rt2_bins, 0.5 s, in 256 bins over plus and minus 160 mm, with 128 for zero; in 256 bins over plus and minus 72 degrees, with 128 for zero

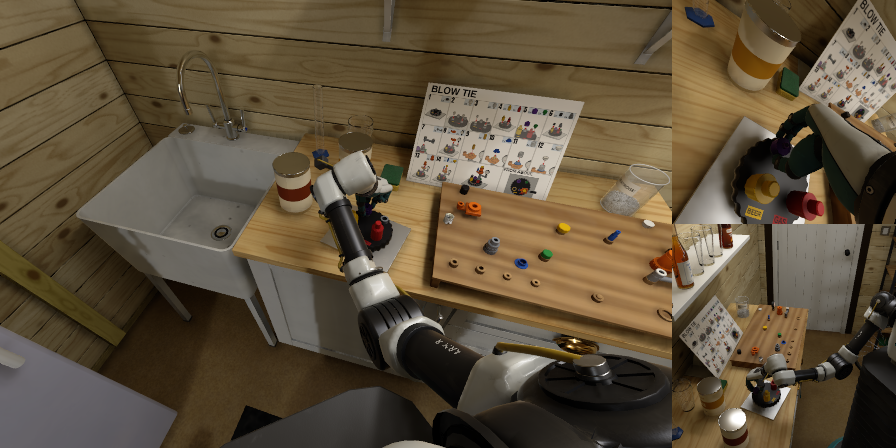R 574 -316 972, 0 0 -100, 59 -81 0, 24, tips 14 26 124, 24 64 125, 6 65 126, -10 43 56, -22 42 51. Base. Head -21 48. Camera 67 -31 1548, 62 -24 -75, -36 -93 0

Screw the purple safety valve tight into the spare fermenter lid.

0 127 128 130 128 128 230 162 129 126 129 128 134 128 128 133 128 128 126 134 128 126 133 128 128 128 128 128
